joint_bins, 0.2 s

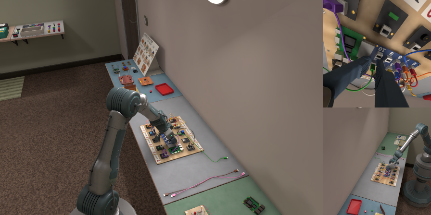R joints -21 32 110 -35 16 65, 621 181 37, 45 0 -89, 19 98 9, 17. Torso joints 81. Base. Camera -148 -598 1063, 54 61 -58, 73 -68 -3

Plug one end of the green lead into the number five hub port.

127 128 128 127 128 129 66 128 128 128 128
